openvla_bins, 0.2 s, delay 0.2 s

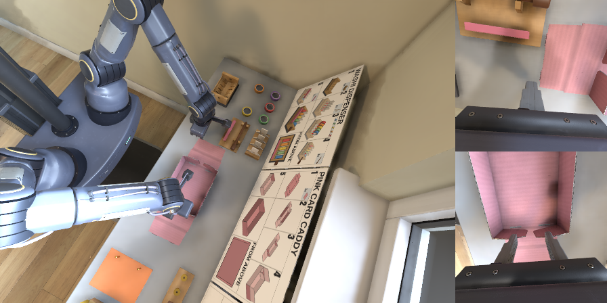R -169 189 838, -9 36 93, 91 40 -7, 50. L -94 -75 978, -7 32 95, -40 86 -32, 0. Base. Camera 1684, 9 -36 -93

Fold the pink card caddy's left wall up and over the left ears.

128 128 128 128 128 128 89 128 128 128 128 128 128 0 128 128 128
